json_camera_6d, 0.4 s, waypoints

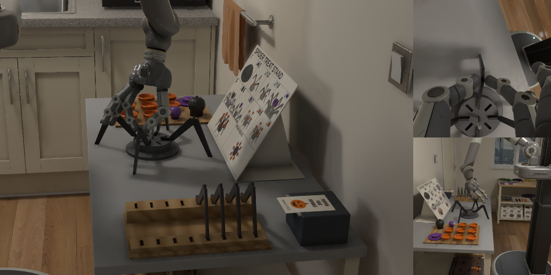R -174 -34 1862, -19 98 0, -97 -19 17, 6, tips 0 -15 174, 30 95 176, 0 15 177, -30 95 176. Base. Camera 781, 3 -93 -37
{"arm": {"position": [-0.174, -0.034, 1.862], "rotation": [-0.171, -0.028, -0.985, -0.967, -0.185, 0.174], "gripper": 0.006, "thumb": [0.000, -0.015, 0.174], "index": [0.030, 0.095, 0.176], "middle": [0.000, 0.015, 0.177], "ring": [-0.030, 0.095, 0.176]}, "base": [0.000, 0.000, 0.000]}

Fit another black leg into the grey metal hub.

{"arm": {"position": [-0.163, -0.062, 1.829], "rotation": [-0.452, -0.076, -0.889, -0.844, -0.288, 0.453], "gripper": 0.011, "thumb": [0.000, -0.019, 0.175], "index": [0.030, 0.118, 0.163], "middle": [0.000, 0.015, 0.178], "ring": [-0.030, 0.115, 0.165]}, "base": [0.000, 0.000, -0.001]}
